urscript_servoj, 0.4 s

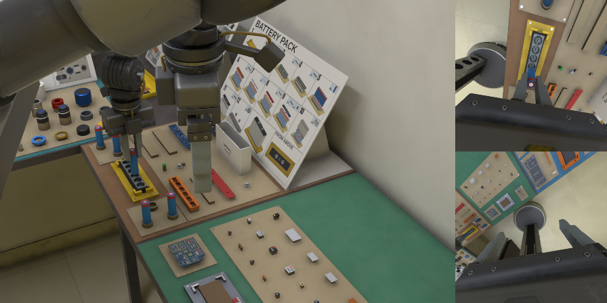R joints 120 18 -95 131 -74 24 -154, 372 -107 458, 0 0 -100, 0 -100 0, 110. L joints 55 78 -111 118 -40 -29 48, 238 470 86, 0 0 -100, 93 36 0, 17. Torso joints 920. Base. Camera 350 -723 868, 8 83 -55, 99 -10 -1
servoj([2.0909, 0.3064, -1.6570, 2.2943, -1.2847, 0.4171, -2.6856]) # right
rq_move(0) # right
servoj([0.9540, 1.3678, -1.9365, 2.0585, -0.6908, -0.5071, 0.8352]) # left
rq_move(216) # left
set_torso([0.920])
set_base([0.000, 0.000, 0.0000])

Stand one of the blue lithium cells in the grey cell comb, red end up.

servoj([0.9400, 1.3719, -1.9393, 2.0380, -0.6654, -0.4959, 0.8088]) # left
rq_move(239) # left
set_base([0.000, 0.000, -0.0005])
